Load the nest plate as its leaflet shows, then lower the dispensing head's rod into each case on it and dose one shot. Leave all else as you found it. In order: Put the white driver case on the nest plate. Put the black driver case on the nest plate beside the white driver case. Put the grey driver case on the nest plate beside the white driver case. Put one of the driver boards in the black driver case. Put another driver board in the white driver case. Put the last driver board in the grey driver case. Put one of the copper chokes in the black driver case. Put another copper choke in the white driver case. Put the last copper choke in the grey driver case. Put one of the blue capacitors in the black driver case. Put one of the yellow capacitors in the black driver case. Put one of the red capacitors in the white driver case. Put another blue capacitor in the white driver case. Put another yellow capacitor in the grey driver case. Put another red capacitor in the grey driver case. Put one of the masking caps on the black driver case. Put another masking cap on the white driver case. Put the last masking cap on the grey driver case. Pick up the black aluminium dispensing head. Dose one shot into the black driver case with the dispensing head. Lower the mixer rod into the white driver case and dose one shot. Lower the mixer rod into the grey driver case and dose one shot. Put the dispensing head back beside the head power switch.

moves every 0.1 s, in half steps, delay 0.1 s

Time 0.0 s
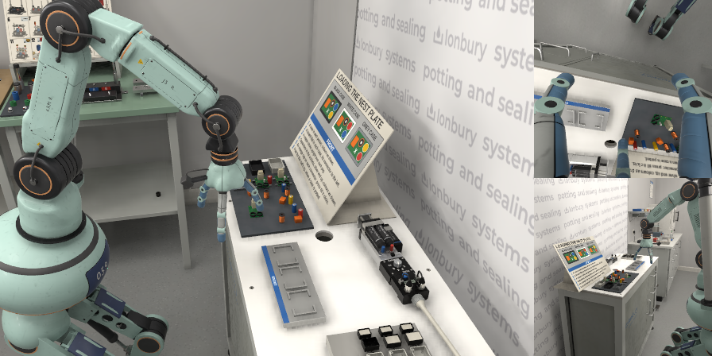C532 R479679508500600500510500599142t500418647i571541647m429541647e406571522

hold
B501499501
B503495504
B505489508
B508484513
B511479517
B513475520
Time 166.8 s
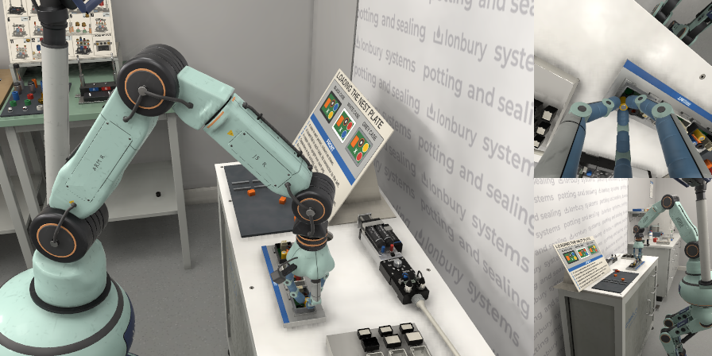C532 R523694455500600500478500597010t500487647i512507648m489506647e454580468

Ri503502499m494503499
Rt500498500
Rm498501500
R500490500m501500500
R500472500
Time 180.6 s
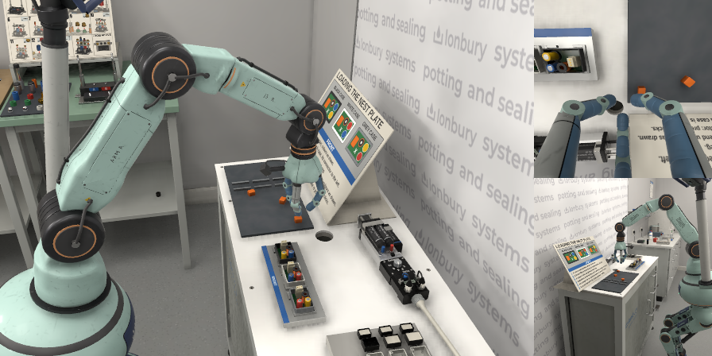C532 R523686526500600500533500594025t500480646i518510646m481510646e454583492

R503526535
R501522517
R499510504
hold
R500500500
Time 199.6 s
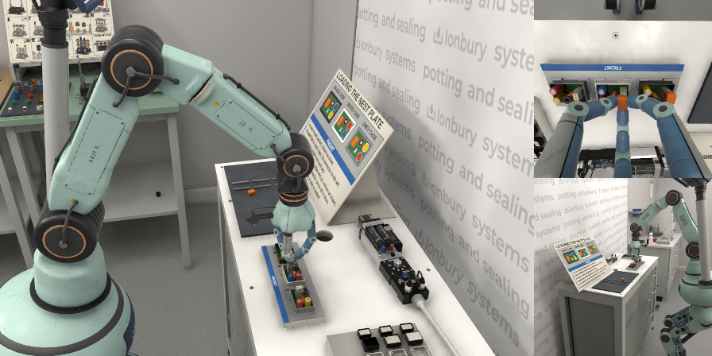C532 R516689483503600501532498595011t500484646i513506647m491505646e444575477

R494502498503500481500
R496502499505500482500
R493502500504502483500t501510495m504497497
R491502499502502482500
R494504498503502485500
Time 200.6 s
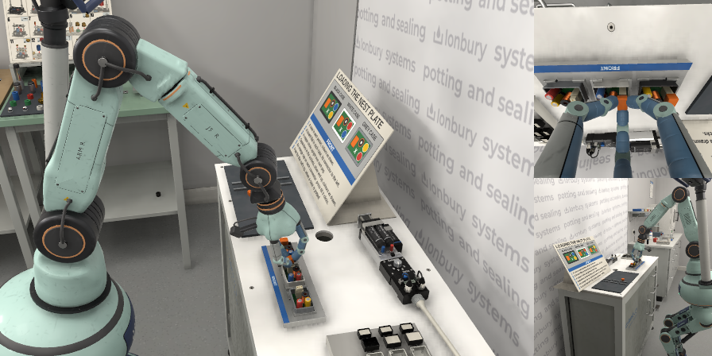C532 R515690483527596505532486594011t500484646i512507647m490505646e435570476

R508502503499500504500
R506502502498500511500
R506502502497498515500
R504502501496500517500
R504502501495500518500
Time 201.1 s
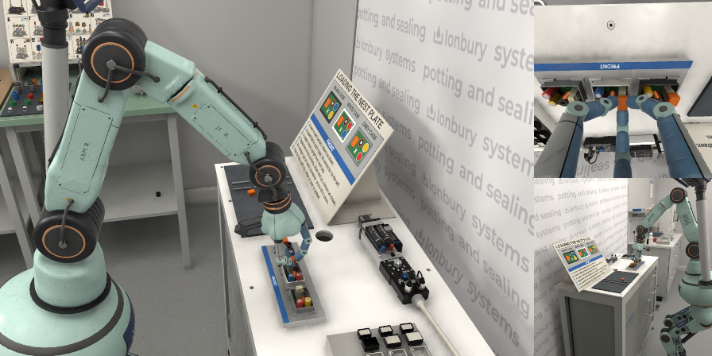C532 R516691483520598504532489594011t500484646i512507646m490505646e439572476

R504502501497500519500
R504502501497500519500
R504502501495500518500
R502502501497500515500
R500504500
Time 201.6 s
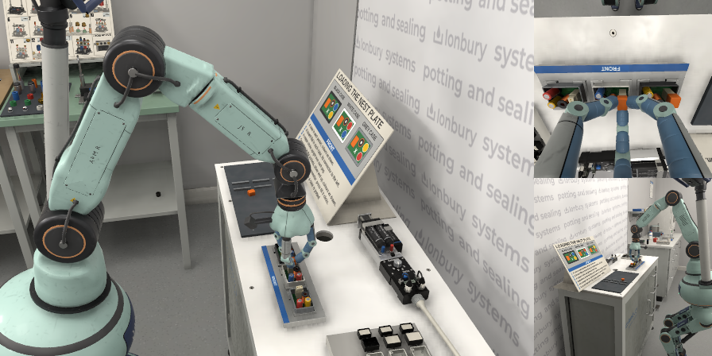C532 R517692483503600500534499594011t500484646i512507646m490505646e446576477

R500502500
hold
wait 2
R500502500
R500504500
R500504500
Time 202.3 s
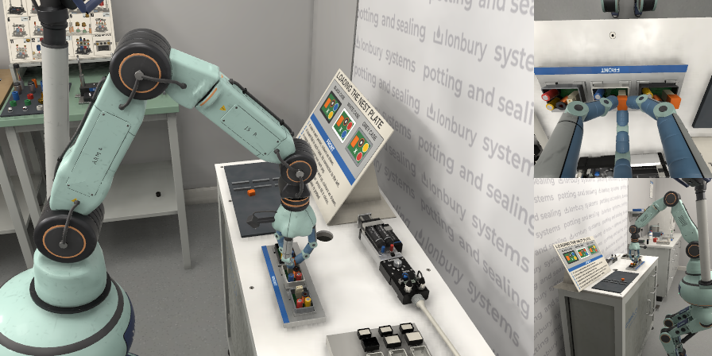C532 R516692483500600500534500594011t500484646i512507646m490505646e448577477

R500504500
R498506499
R498506499
R500506500
R500508500
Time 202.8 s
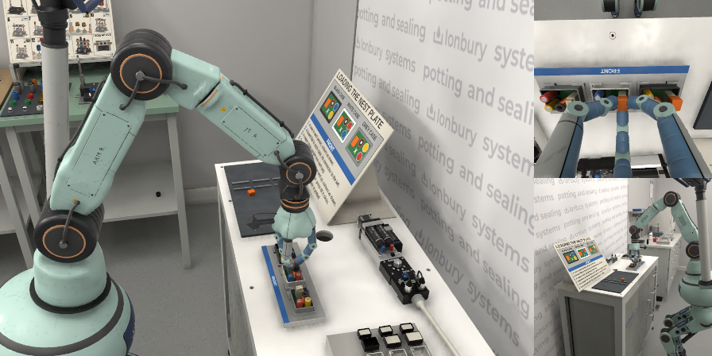C532 R516693483500600500534500594011t500484646i512507646m490505646e448577477

hold
hold
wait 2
R500500500
hold
hold
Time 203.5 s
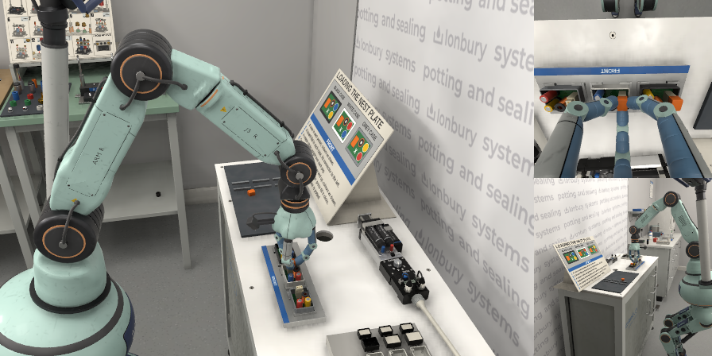C532 R516693483500600500534500594011t500484646i512507646m490505646e448577477

hold
R500500500
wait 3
Rt500507497i494493496m503499499
Rt500502499i498498499m501500500
Rt500499500i501501500m499501500
Rt500497500i503501500m497501500
Rt500496500i504502500m496502500
Ri503501500
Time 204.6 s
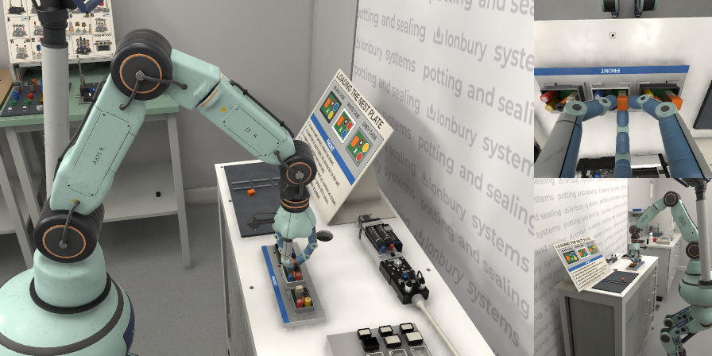C532 R516693483500600500534500594016t500482646i514509646m488506646e448577477

Ri503501500m496502500
Ri502501500m496503500
R500496500i502501500
R500486500
R499474504
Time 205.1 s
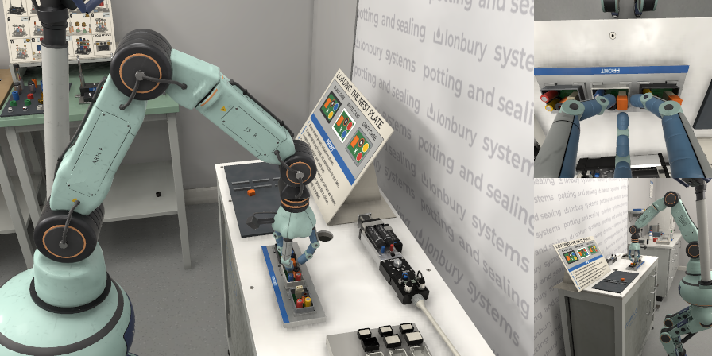C532 R516692483500600500534500594024t500479646i518510646m483510646e448577477

R493464522
R487464542500496500500
R481476566500488500500
R476490585500480500500
R471498596500478500500
